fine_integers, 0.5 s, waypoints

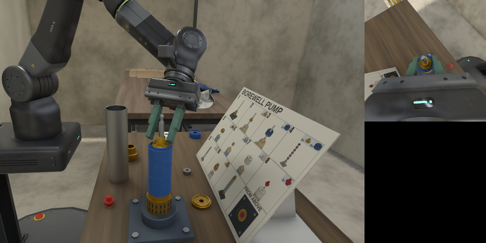R 450 -393 940, -32 -56 -76, -87 49 0, 35. Base. Camera 406 -839 1129, 18 92 -33, 98 -17 6
45036,-39330,93957,12550,-21520,4591,3529,0,0,0

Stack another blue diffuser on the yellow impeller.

47080,-35491,96970,12946,-21352,4709,6829,3,-1,1
